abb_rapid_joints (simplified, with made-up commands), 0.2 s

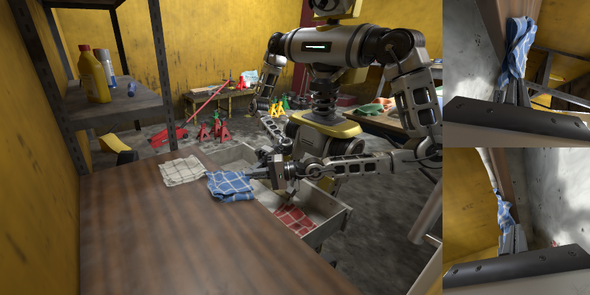R joints 12 13 -78 88 -65 -67 7, 393 16 819, 97 10 -24, -24 -3 -97, 1. L joints 3 35 -46 100 14 -1 -78, 422 51 848, 69 -68 -24, 17 -17 97, 2. Torso joints 483. Base. Camera 809 517 1269, -45 -76 -46, -85 52 -2
T_ROB_R: MoveAbsJ [11.9,13.1,-78.1,87.9,-65.1,-66.9,7.3], v10, fine, tool0;
T_ROB_R: g_MoveTo 1.1;
T_ROB_L: MoveAbsJ [2.6,34.7,-46.3,99.8,13.9,-0.6,-77.9], v10, fine, tool0;
T_ROB_L: g_MoveTo 2.2;
Set_torso [483.2];
Set_base [0.0,0.0,0.0];

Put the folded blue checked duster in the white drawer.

T_ROB_R: MoveAbsJ [11.8,13.1,-78.4,88.2,-65.3,-66.9,7.0], v30, fine, tool0;
T_ROB_R: g_MoveTo 0.0;
T_ROB_L: MoveAbsJ [1.7,33.2,-45.7,98.9,13.1,-0.4,-78.4], v30, fine, tool0;
T_ROB_L: g_MoveTo 1.4;
Set_base [-0.1,0.0,0.0];
